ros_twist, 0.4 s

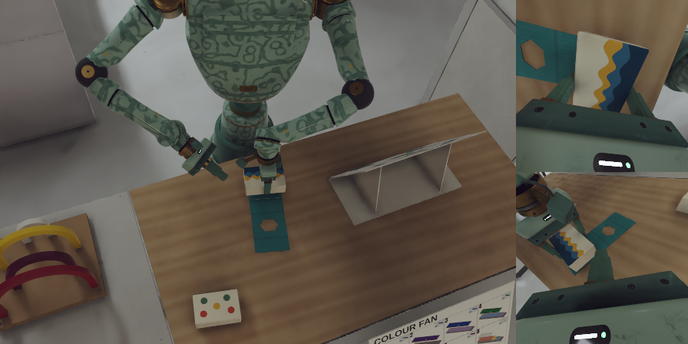R 437 -87 985, 44 75 -49, 86 -51 0, 0. L 407 51 918, 1 1 -100, -100 -7 -1, 83. Base. Camera 1305 -73 2344, -54 6 -84, 5 100 4

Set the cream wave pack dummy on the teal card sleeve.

right_twist: {linear: {x: 0.018, y: 0.007, z: -0.004}, angular: {x: 0.00, y: 0.00, z: 0.00}}
right_gripper: {position: 0.000}
left_twist: {linear: {x: 0.004, y: -0.006, z: -0.034}, angular: {x: 0.00, y: 0.00, z: 0.00}}
left_gripper: {position: 0.073}
cmd_vel: {linear: {x: 0.000, y: 0.000}, angular: {z: -0.002}}
